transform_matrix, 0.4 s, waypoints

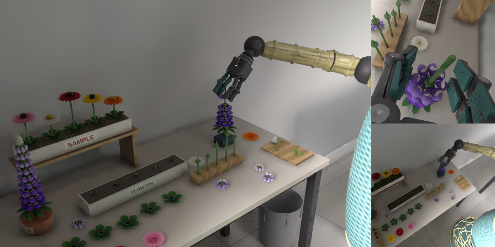R 793 96 235, -8 71 -70, 99 11 0, 55. Camera -431 1015 863, 77 -46 -45, -52 -85 -2
matrix: -0.077 0.994 -0.077 0.793 0.701 0.109 0.705 0.096 0.709 0.001 -0.705 0.235; gripper: 0.055

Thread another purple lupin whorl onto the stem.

matrix: -0.077 0.994 -0.077 0.792 0.701 0.109 0.705 0.096 0.709 0.000 -0.705 0.221; gripper: 0.070
